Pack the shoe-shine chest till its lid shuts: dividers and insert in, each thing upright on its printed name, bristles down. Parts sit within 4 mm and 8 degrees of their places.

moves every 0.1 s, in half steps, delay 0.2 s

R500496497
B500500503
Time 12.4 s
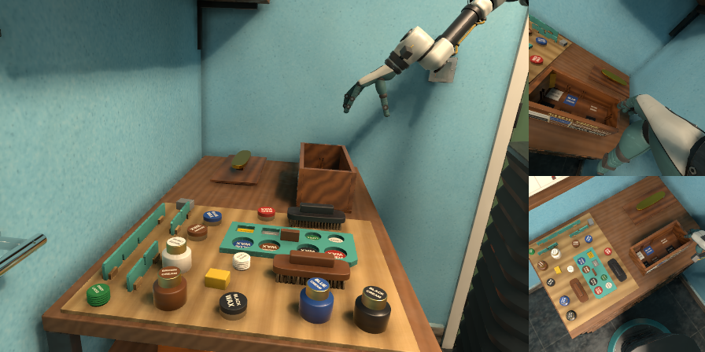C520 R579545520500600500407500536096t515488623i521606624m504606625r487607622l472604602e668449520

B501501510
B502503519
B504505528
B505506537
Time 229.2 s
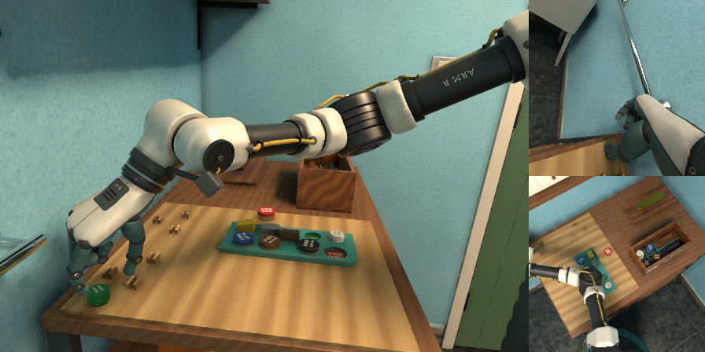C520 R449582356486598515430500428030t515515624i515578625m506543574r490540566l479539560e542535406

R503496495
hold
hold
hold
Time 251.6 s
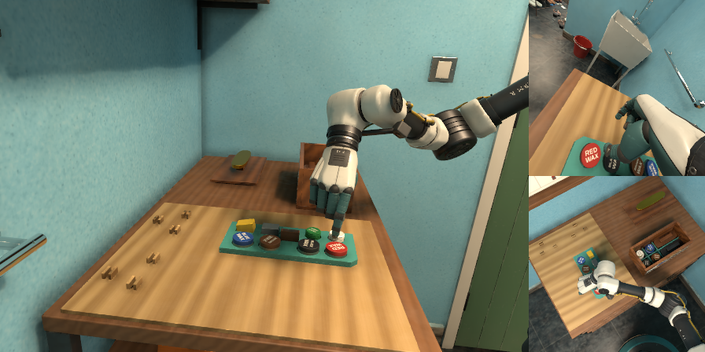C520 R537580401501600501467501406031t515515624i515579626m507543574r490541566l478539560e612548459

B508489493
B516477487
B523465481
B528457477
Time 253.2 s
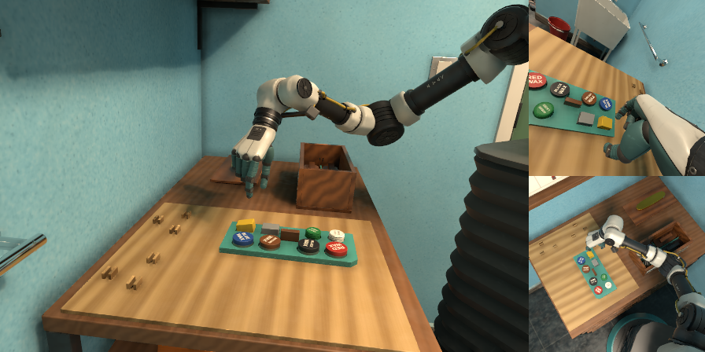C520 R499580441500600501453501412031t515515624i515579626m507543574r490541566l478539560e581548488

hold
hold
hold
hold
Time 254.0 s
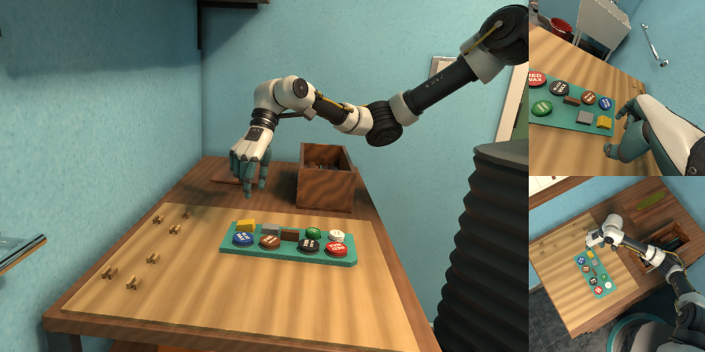C520 R498580441501600501456501410030t515515624i515578626m507543574r490541566l478539560e580548487

R489494473501472502500i500499500m500500501r500500501
R489498473500472503500i500501500
R491510476498474501500i500501500
R495520481500480500500
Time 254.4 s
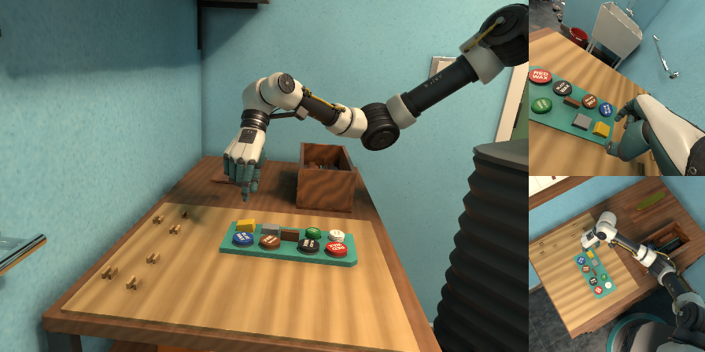C520 R495580436500600501473501404024t515519624i515573625m507544574r490540566l479539560e575548478

R500524490500490500500
R503520497
R503510500
R503500500501500502500
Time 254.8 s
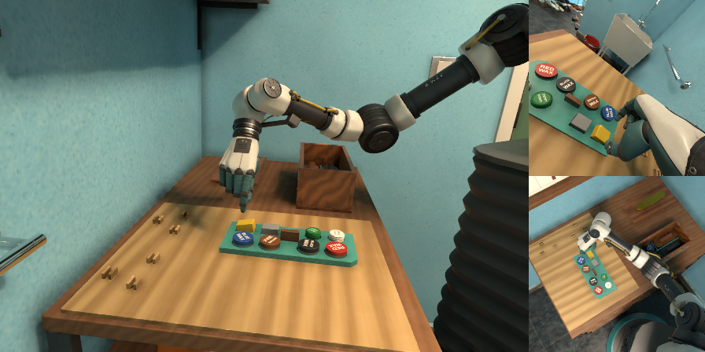C520 R493585433500600500485500401024t515519624i515574625m507543574r490540566l479539560e571548470

hold
hold
R502510499
R502526499
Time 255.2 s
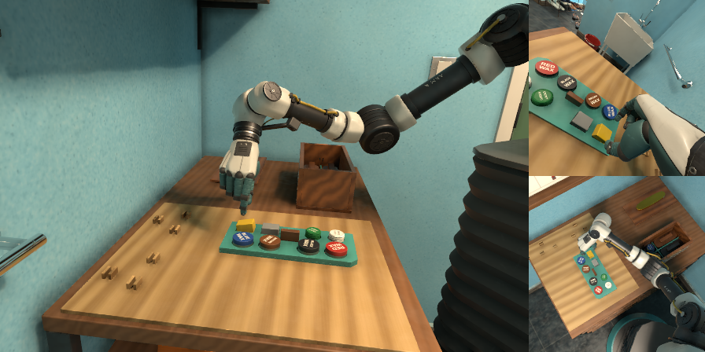C520 R493586433500600501485501401024t515519624i515574625m507543574r490540566l479539560e572548470

R502534499
R504534499
R504530499500500500500
R503522500
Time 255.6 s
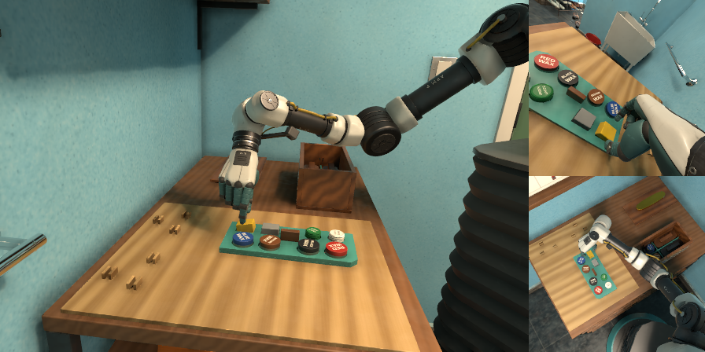C520 R493593433500600501485501401024t515519624i515574625m507543574r490540566l479539560e572549468

R502508499
hold
hold
hold
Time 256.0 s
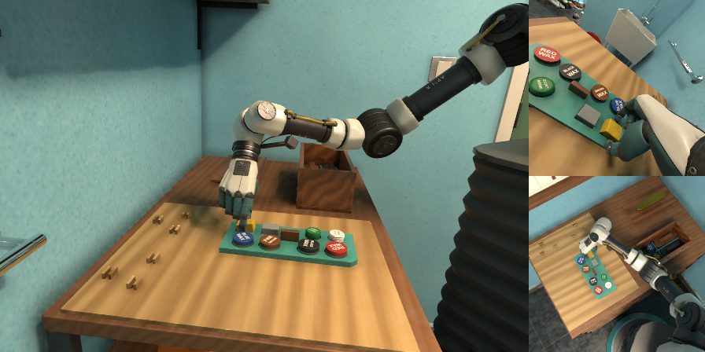C520 R493597433500600501485501401024t515519624i515574625m507543574r490540566l479539560e572550467

hold
Rt500505500i500495500
hold
Rt500505500i500495500
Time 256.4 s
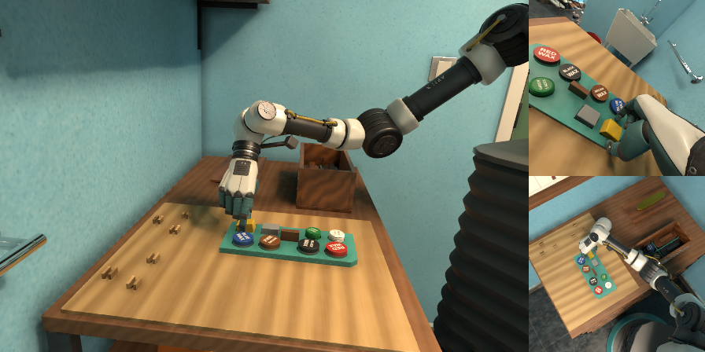C520 R493597433500600501485501401024t515520624i515574625m507543574r490540566l479539560e572550467

Rt500504500i500495500
Rt500504500i500495500
Rt500504500i500494500
Rt500501499i500498499
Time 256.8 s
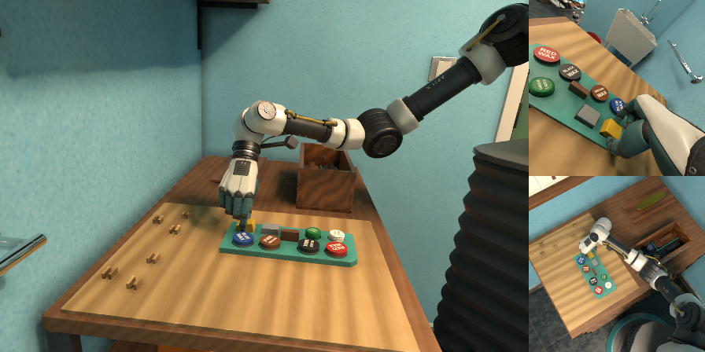C520 R493597433500600501485501401015t515526624i515568626m507543574r490540566l479539560e572550467

Rt500505498i501494498m500500499r500500499l500500499
Rt500510497i501490497m500500497r500500497l500500497
Rt501512497i502489497
R504492499m500500497r500500497l501500497
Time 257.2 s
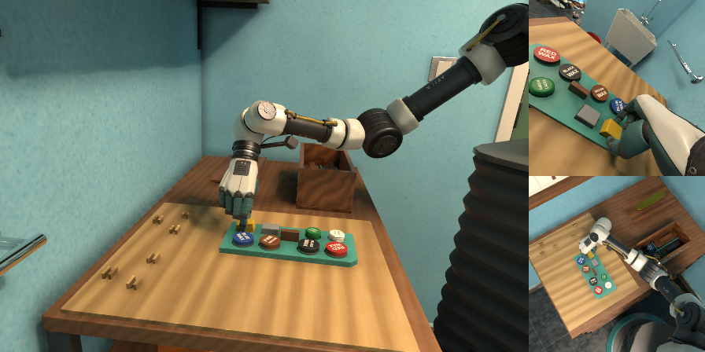C520 R493597433500600501485501401013t515526624i515566625m507543574r490540566l479539559e572550467

R504484499501500502500t501511498m500500497r500500497l501501497
R504482499501500507500i501490497m500500497
R504488499501500514500m500500497r500500497l500500498
R506492501502500519500m500500497l500500498
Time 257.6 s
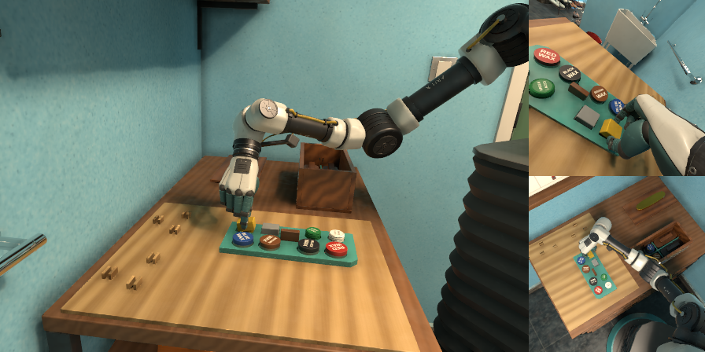C520 R493595433499600501485501401012t515527624i516565625m507544570r491540561l479540555e573550467

R506494501502502522500m500500497r499500497l500500498
R506494501502502519500
R504494499501500514500m500500497r500501498l500501499
R503494497
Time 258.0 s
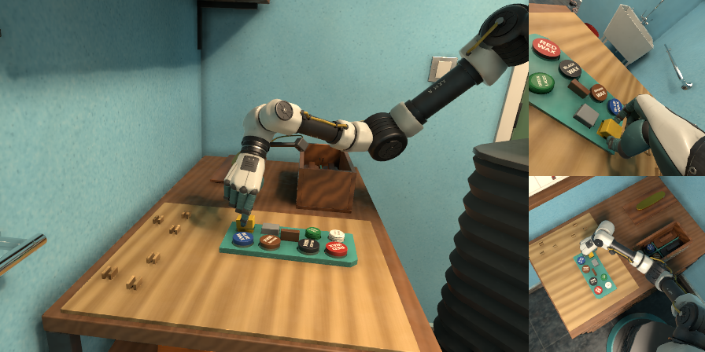C520 R493595433485599502484500401012t515527624i516565625m507544566r490540558l479540553e578553472

R503496497500500503500
Rt502511497m500501499r499501499l500501499
R503496500
hold
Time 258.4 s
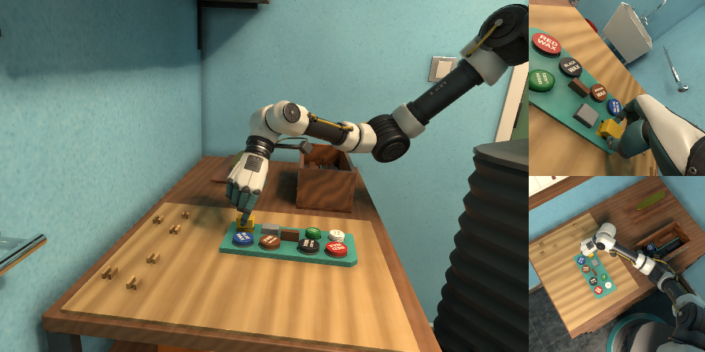C520 R493594432480598503484499401012t515527624i516565625m507544563r490541557l479541552e580555474

Rr500502499
hold
R503500500501498502500
R503504500
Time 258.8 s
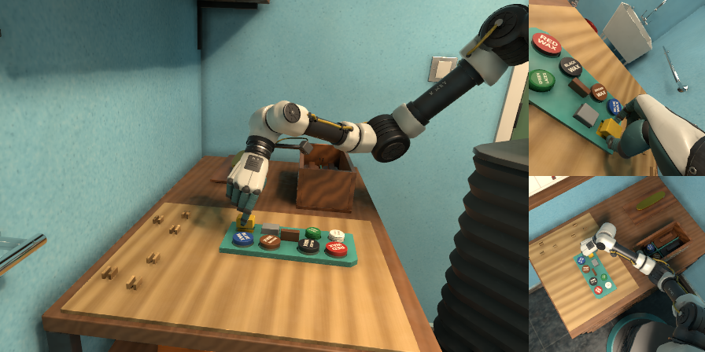C520 R493594433480598503484499401012t516528624i516566625m507545563r490543556l478542551e581555474

R503508500
R502508499
R502508499
R502508499
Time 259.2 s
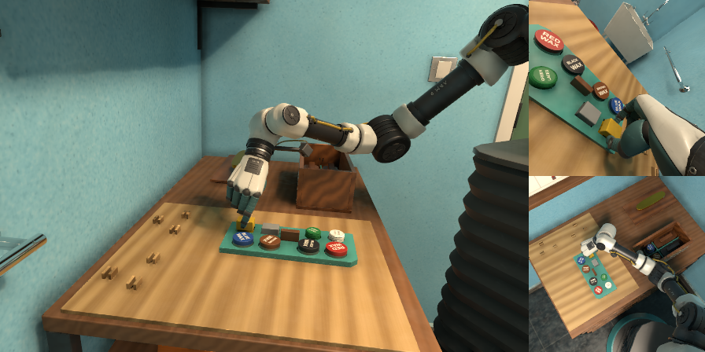C520 R493596433480598503485500401012t516528624i516566625m507545563r490543556l478542551e581555474

hold
hold
hold
R504498499t500508498i501492498
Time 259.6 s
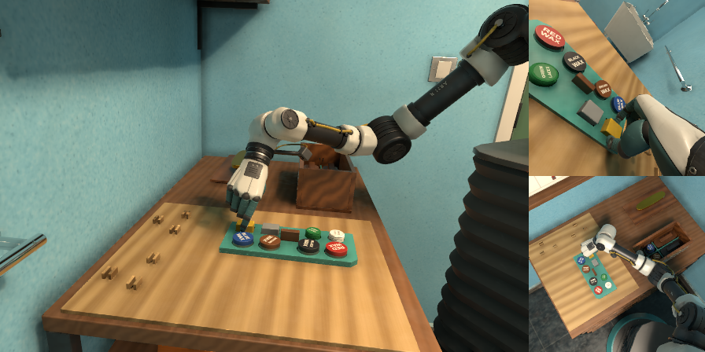C520 R493598433480598503485500401012t516528624i516566625m507545563r490543556l478542551e581555473

Rt500503500i500497500
R503496500500498500500t500499500i500501500
Rt500497500i500503500
R502498499
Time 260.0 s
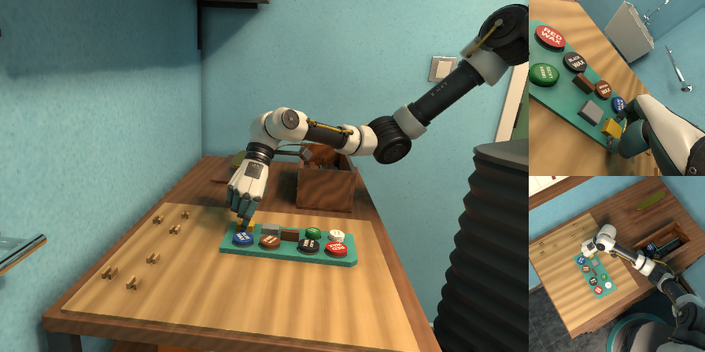C520 R494598433480598503485500401013t515527624i515566625m507545563r490543556l478542551e581555473

hold
R502494499t501498500
R502480499
R502464499t500499500i500501500m500499503r500499502l500499501
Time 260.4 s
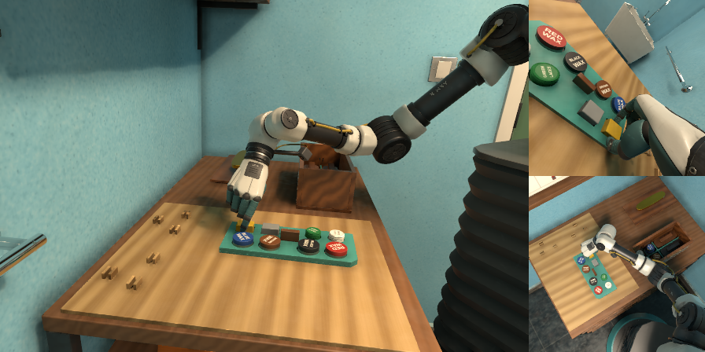C520 R493598433480598503486500401017t515525624i515569625m507545563r490543556l478542551e581555473

R503460500m500499506r500496504l501497503
R504466499i500501500m500500506r500499505l500498505
R504480499t499499500m500500506r500499503l500499503
Ri500501500m499500505r500501504l500500502
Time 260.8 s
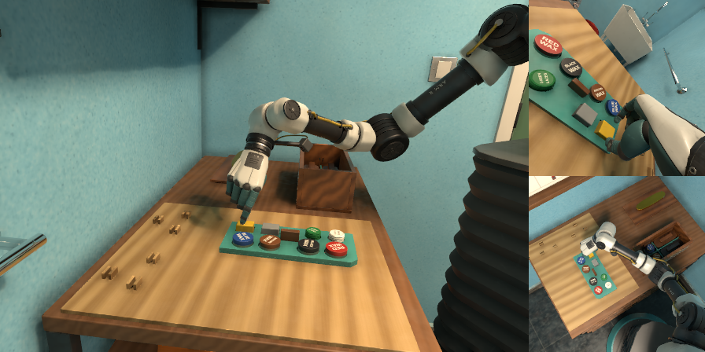C520 R493592433480598503486500401018t516524624i515570625m507543567r490541559l479539553e580554475

R502496499m499500504l501500502
Rr500501503
Rr500500502l500500502
Rt500496501i500505501m500500505r500499501l500500502
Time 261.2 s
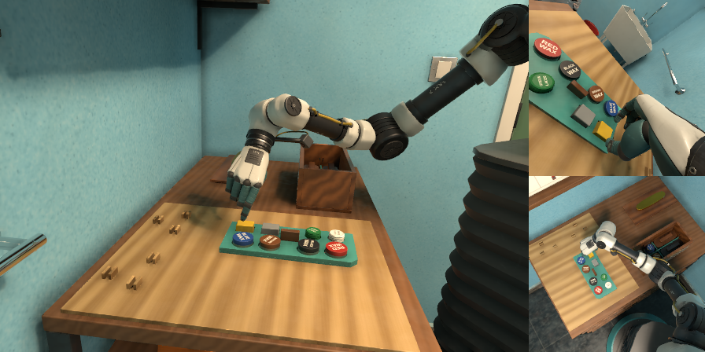C520 R493590433480598503486500401019t515523624i515571625m506543573r490541563l479539557e580554475

Rt500486502i502514502m499504522
Rt500474501i502525501m499525543r500499501l501500501
Rt500471498i506527498m499548543
Rt500479497m501556527r500500501l500500501
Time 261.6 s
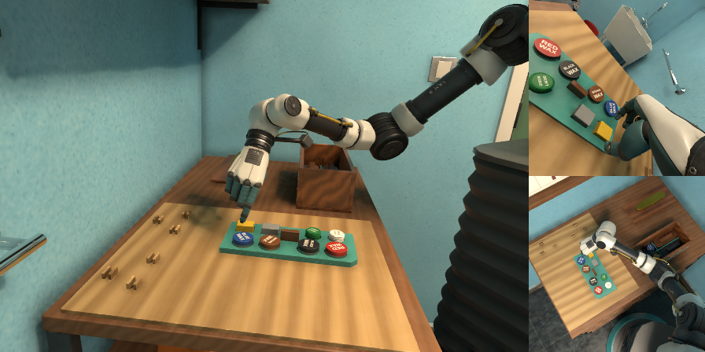C520 R493590433480598503486500401034t515514626i517582627m505544589r490541565l478539559e580554475

Ri505509497m501536507
Rm501519500
hold
R504496499t500505501i501496500m500492500
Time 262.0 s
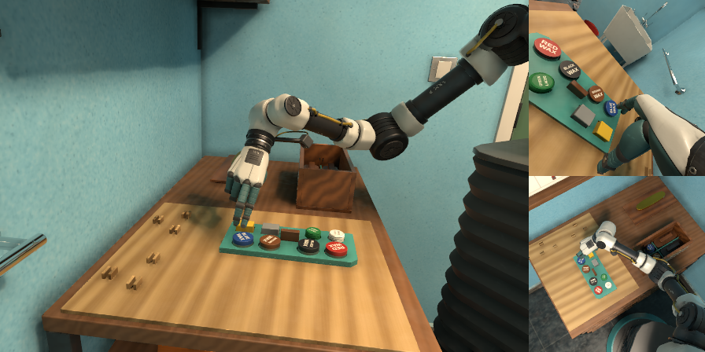C520 R493590433480598503486500401096t515488623i523603625m506601625r490540566l478539560e580554475

R515490493500500497500t500511501i501490500m500487500
R529484484499502493500t500515501m500487500
R545476476498502488500t500513500i500495498m501488500
R560468469499500486500t500512500i500493499m501488500
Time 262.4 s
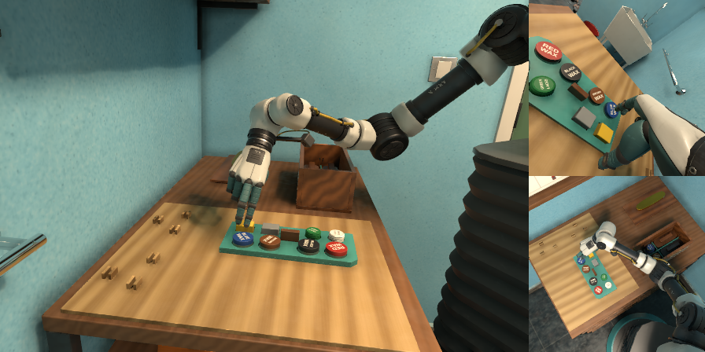C520 R495590432481598503486500401083t515496624i524593627m506595625r490541566l478539560e580554476

R569464467499500483500t500513500i500489500m500488500
R567468466498500481500t500513500i500488500m500488500
R558484470497500484500t500511500i500488500m500488500
R545502476497500487500t500509500i500488500m500488500
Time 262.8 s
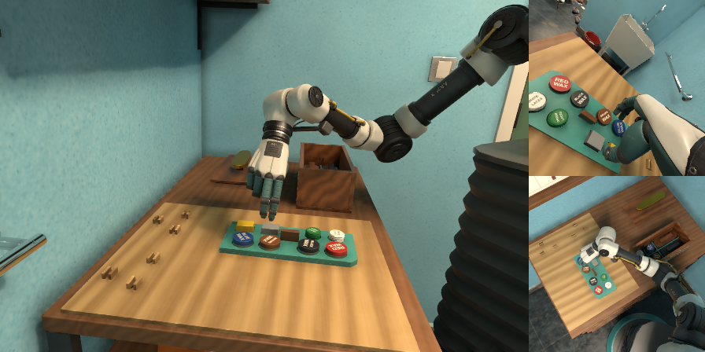C520 R508584425492600502485500401054t515513624i524583626m506580625r490541566l478539560e583556477

R525514487t500509500i500488500m500495500
R511518494t500507500i500494500m500495500
R503512497t500503500i500496500
Rm500499500
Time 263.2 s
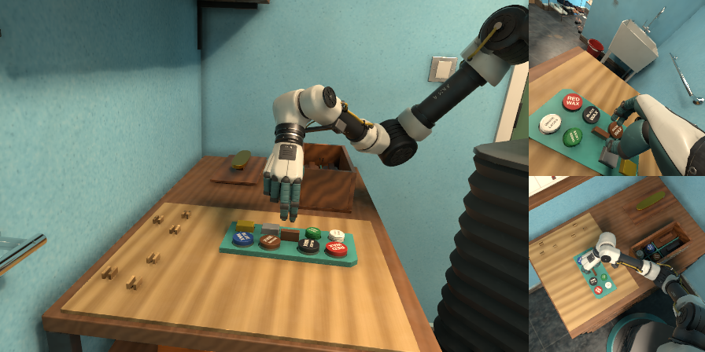C520 R516585421500600500485500401028t515525624i524568626m506568625r490541566l478539560e587558477

Rt500505499i500495499m500497499r500500499l501500499
Rt500503500i500498500m500499500r500499500l501500500
R502498499t500501500i500501500
R502510499i500502500m500501500r500500501
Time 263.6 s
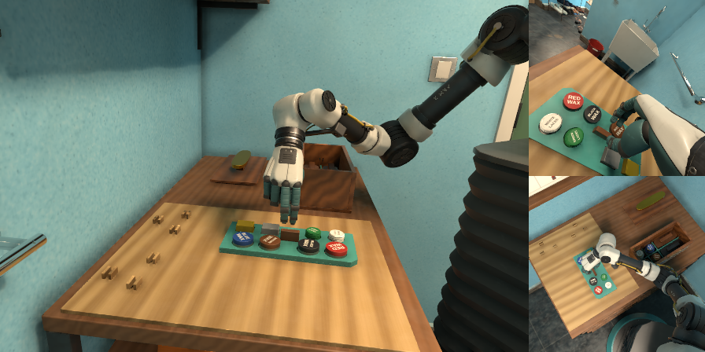C520 R516586421500600500485500401021t515529624i524564625m506565625r490540565l479539559e587559476

R503522500502500499500m500501500
R503532500
R503536500
R502532499
